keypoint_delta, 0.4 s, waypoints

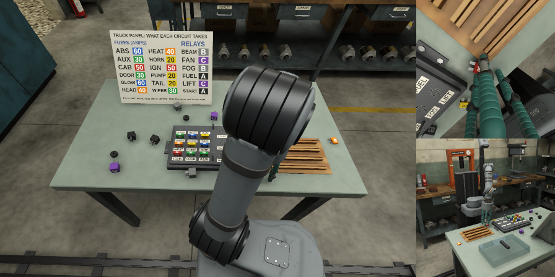R 200 627 316, 14 99 0, 99 -14 -7, 46. Base. Head 2 54. Camera 646, 0 81 59, 100 0 0

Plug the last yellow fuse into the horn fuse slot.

R500501500513498499486502501 B500500500 E499500
